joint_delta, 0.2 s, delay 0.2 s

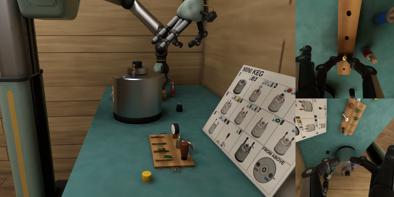R joints 112 51 -120 94 -71 30 -71, 526 -288 341, -13 28 -95, -91 -41 1, 23, tips 0 -21 129, 23 102 129, 0 19 131, -23 103 129. L joints 81 41 -124 79 -49 0 -50, 535 333 68, 1 0 -100, 100 0 1, 6, tips 0 13 145, 23 -88 141, 0 -11 146, -23 -89 140. Torso joints 826. Base. Camera 355 -1030 388, 7 96 -28, 100 -7 0

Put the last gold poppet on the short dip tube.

Rt500500500i500500500m500500500r500499501 L504503501505496499501494t500491496i500508503m500516493r500503502 B500500500
